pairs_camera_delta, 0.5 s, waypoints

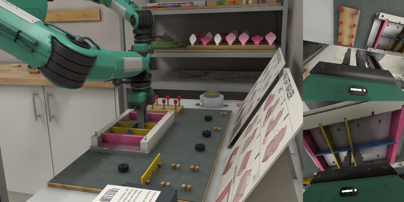R -30 82 1122, 4 97 25, 31 -25 92, 15. L -27 -107 1331, 4 97 25, -31 25 -92, 17. Base. Camera 1231, -4 -97 -25

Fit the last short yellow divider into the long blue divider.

R: position x=-1 y=-13 z=-4 rotation rx=-0.1 ry=-0.5 rz=-0.1 grip=+2 | L: position x=+0 y=+0 z=+0 | base forward=+0 left=+0 turn_left=+0.0
